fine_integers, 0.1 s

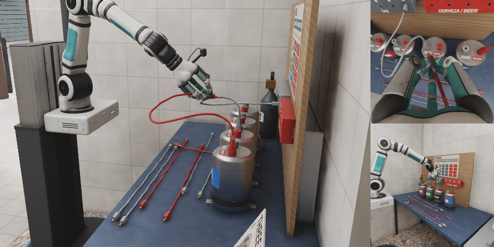R 659 -129 357, 68 23 -69, -47 -59 -66, 12, tips 0 -12 146, 12 -4 146, 9 12 146, -9 12 146, -12 -4 146. Base. Camera 867 -1380 635, -21 93 -29, 97 23 0
65892,-12937,35725,-22784,10003,-7808,1197,0,-1198,14575,1221,-391,14638,883,1228,14605,-875,1198,14613,-1171,-393,14633,0,0,0

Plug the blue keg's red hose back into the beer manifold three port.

71510,-15817,36293,-20795,12203,-8359,0,0,-57,13874,-398,194,13622,-160,-227,13514,186,-252,13519,538,204,13438,-18,4,1
